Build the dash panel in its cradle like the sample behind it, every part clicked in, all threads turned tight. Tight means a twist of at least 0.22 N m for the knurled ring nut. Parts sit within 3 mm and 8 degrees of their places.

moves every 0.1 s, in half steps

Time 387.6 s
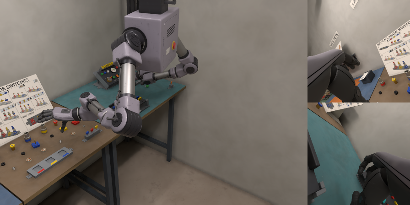C530 R459725704472589536405468506024t515519608i523574610m505544574r489540566l473538560e565664655 L384689528436577501577564498096t515512623i526395624m505394625r484394622l460398603e480644462

R485498528478530499500
R487498523478530499500
R490498517480526500500
R495498511487516499500
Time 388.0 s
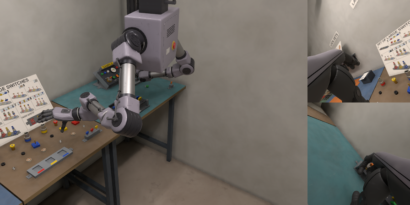C530 R456725709480595524410473534024t515519608i523574610m505544574r489540566l473538560e560666658 L384689528436577501577564498096t515512623i526395624m505394625r484394622l460398603e480644462

R498500504
hold
hold
hold
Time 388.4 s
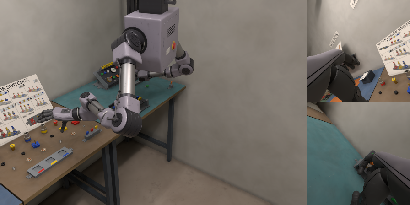C530 R456725710482596523410474536024t515519608i523574610m505544574r489540566l473538560e559667658 L384689528436577501577564498096t515512623i526395624m505394625r484394622l460398603e480644462

B494498500
B483494500
B471491500
B460488500
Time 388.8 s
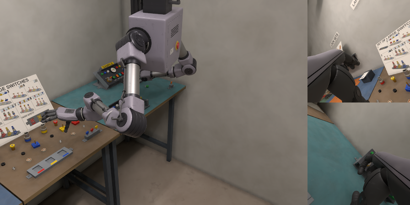C530 R463725709482595523410474536024t515519608i523574610m505544574r489540566l473538560e566667658 L391689528436577501577564498096t515512623i526395624m505394625r484394622l460398603e487644461

B450485500
B444482500
B441481501
B438481501
